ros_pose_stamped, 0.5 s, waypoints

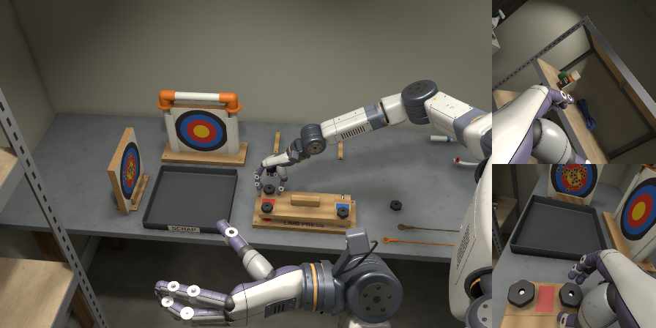R 656 -316 901, 4 36 -93, 99 -11 0, 50, tips 15 15 124, 24 79 126, 7 79 125, -10 40 59, -22 40 53. L 498 404 1553, 96 -26 9, -26 -97 0, 96, tips 15 12 123, 21 -106 124, 4 -106 125, -13 -107 122, -28 -104 102. Base. Camera 279 735 2091, 28 -66 -70, -93 -36 -4
right_pose: {position: {x: 0.6557, y: -0.3162, z: 0.9006}, orientation: {x: -0.731, y: -0.658, z: -0.137, w: 0.122}}
right_gripper: {position: 0.0495}
right_thumb: {thumb_x: 0.0147, thumb_y: 0.0147, thumb_z: 0.1241}
right_index: {index_x: 0.0235, index_y: 0.0792, index_z: 0.1257}
right_middle: {middle_x: 0.0065, middle_y: 0.0792, middle_z: 0.1255}
right_ring: {ring_x: -0.0101, ring_y: 0.0404, ring_z: 0.0589}
right_little: {little_x: -0.0218, little_y: 0.0400, little_z: 0.0532}
left_pose: {position: {x: 0.4979, y: 0.4045, z: 1.5530}, orientation: {x: 0.670, y: -0.086, z: 0.731, w: 0.097}}
left_gripper: {position: 0.0960}
left_thumb: {thumb_x: 0.0150, thumb_y: 0.0120, thumb_z: 0.1231}
left_index: {index_x: 0.0211, index_y: -0.1056, index_z: 0.1242}
left_middle: {middle_x: 0.0039, middle_y: -0.1062, middle_z: 0.1253}
left_ring: {ring_x: -0.0126, ring_y: -0.1069, ring_z: 0.1215}
left_little: {little_x: -0.0281, little_y: -0.1044, little_z: 0.1022}
base: {forward: 0.0000, left: 0.0000, turn_left: 0.000}

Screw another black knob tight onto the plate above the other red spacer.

right_pose: {position: {x: 0.6673, y: -0.3139, z: 0.9009}, orientation: {x: -0.671, y: -0.726, z: -0.102, w: 0.110}}
right_gripper: {position: 0.0477}
right_thumb: {thumb_x: 0.0149, thumb_y: 0.0157, thumb_z: 0.1241}
right_index: {index_x: 0.0235, index_y: 0.0782, index_z: 0.1257}
right_ring: {ring_x: -0.0101, ring_y: 0.0405, ring_z: 0.0634}
right_little: {little_x: -0.0215, little_y: 0.0393, little_z: 0.0580}
left_pose: {position: {x: 0.4979, y: 0.4041, z: 1.5529}, orientation: {x: 0.670, y: -0.086, z: 0.731, w: 0.097}}
base: {forward: -0.0001, left: 0.0000, turn_left: 0.000}
